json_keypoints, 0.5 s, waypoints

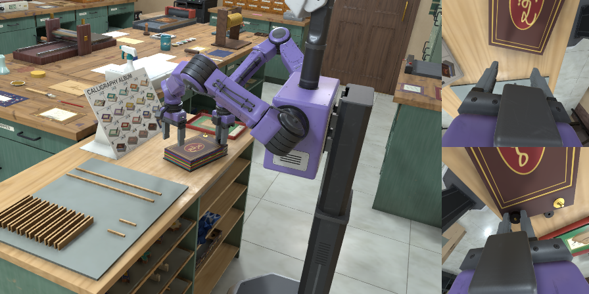R 394 -210 865, 0 0 -100, 87 -49 0, 23. L 520 0 924, -2 -5 -100, -94 34 0, 71. Base. Camera -96 1331 1614, 27 -86 -44, -94 -34 8
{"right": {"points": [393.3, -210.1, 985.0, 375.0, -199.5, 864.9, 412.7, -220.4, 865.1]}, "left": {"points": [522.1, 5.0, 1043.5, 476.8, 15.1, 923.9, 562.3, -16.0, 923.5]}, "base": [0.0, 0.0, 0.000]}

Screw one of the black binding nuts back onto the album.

{"right": {"points": [394.0, -209.2, 984.8, 396.0, -199.0, 864.8, 391.4, -218.4, 864.8]}, "left": {"points": [522.5, 5.3, 1043.4, 477.1, 15.4, 923.8, 562.5, -15.7, 923.3]}}
